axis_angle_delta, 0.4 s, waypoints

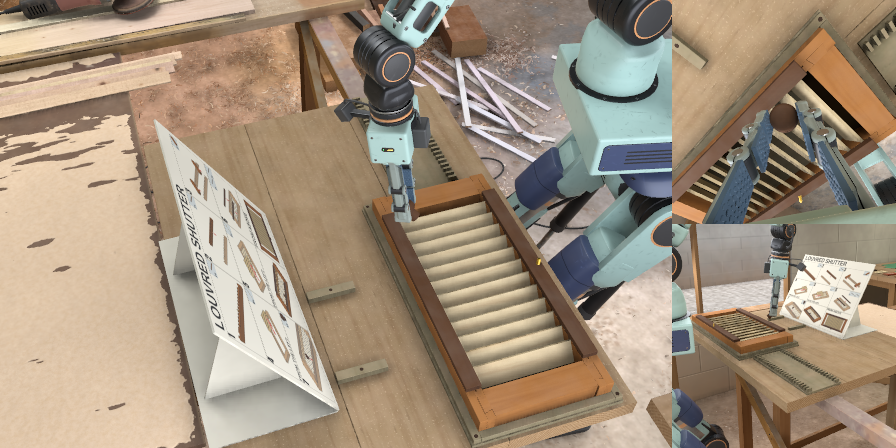R 413 210 118, -13 3 -99, -29 -96 1, 30. Camera 548 1135 1056, -2 -69 -73, -100 5 -2

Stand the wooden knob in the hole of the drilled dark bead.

position: -11.8 4.8 0.5; rotation: -0.29 -0.95 -0.05 25.0; gripper: 1.8
